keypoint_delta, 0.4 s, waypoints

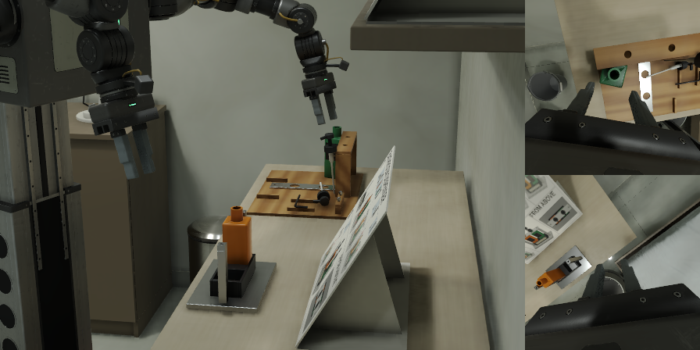R -212 409 1394, 25 95 -18, -58 -1 -82, 30. L 175 555 2382, 23 96 -15, -52 0 -85, 62. Camera 733, 0 29 96, 100 1 0

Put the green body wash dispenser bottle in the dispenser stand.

R501501499499499500499499500 L513574491501501502502500502
